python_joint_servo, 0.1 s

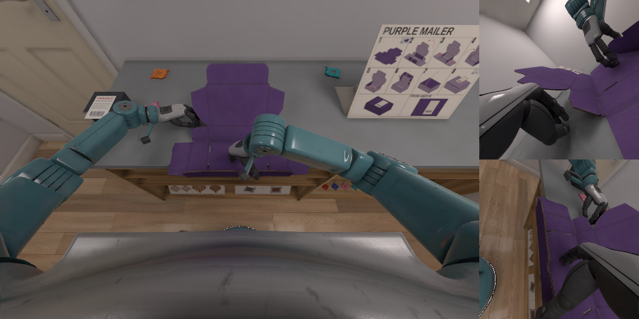R joints 53 21 -69 118 37 -92 35, 373 -17 793, -19 -20 -96, 68 68 -27, 96, tips 15 -7 123, 21 106 124, 4 104 126. L joints 49 37 -47 63 132 -56 -95, 567 168 787, 18 -56 -81, -24 77 -59, 2, tips 14 -32 122, 22 -50 125, 4 -49 124. Torso joints 247. Base. Head 0 63. Camera 155 -1 1281, 45 0 -89, 0 -100 0
right.servo_j([0.925, 0.361, -1.207, 2.056, 0.646, -1.605, 0.603])
right.gripper.move(0.096)
right.move_thumb(0.015, -0.007, 0.123)
right.move_index(0.021, 0.106, 0.124)
right.move_middle(0.004, 0.104, 0.126)
left.servo_j([0.854, 0.653, -0.829, 1.092, 2.295, -0.981, -1.652])
left.gripper.move(0.002)
left.move_thumb(0.014, -0.032, 0.122)
left.move_index(0.022, -0.050, 0.125)
left.move_middle(0.004, -0.049, 0.124)
torso.move(0.247)
base.move(0.000, 0.000, 0.000)
head.move(0.000, 1.101)

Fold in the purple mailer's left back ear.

right.servo_j([0.924, 0.350, -1.215, 2.014, 0.676, -1.612, 0.586])
right.move_thumb(0.014, -0.007, 0.123)
right.move_index(0.021, 0.105, 0.124)
right.move_middle(0.007, 0.114, 0.125)
left.servo_j([0.836, 0.656, -0.833, 1.135, 2.283, -0.986, -1.648])
left.gripper.move(0.000)
left.move_thumb(0.017, -0.056, 0.113)
left.move_index(0.020, -0.034, 0.117)
left.move_middle(0.005, -0.042, 0.121)
